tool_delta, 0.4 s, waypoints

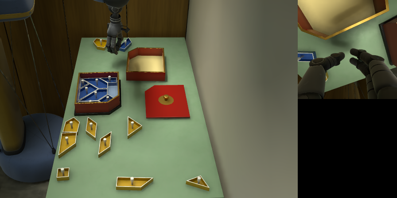R -172 1043 1764, -4 100 0, -45 -2 -89, 14, tips 0 -19 177, 15 17 178, -15 18 178. Base. Camera 1955, 1 62 78, 100 -2 0

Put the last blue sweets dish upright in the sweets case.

R439358502501503469499t500500500i500500500m500500500 B500500500
